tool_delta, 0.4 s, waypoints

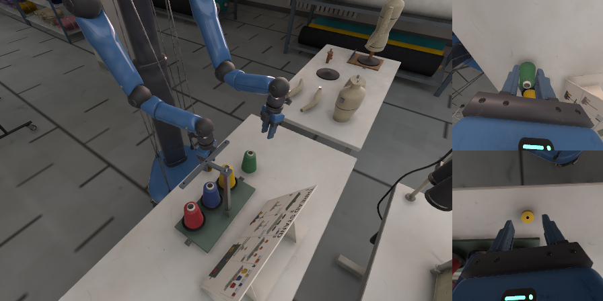R -93 833 687, 0 100 0, 46 0 89, 58. L 174 701 749, -8 100 -4, 47 0 -88, 34. Base. Camera 884, -1 74 68, 100 1 0

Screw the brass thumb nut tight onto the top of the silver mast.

R500501528 L500500500500500500500 B500500500
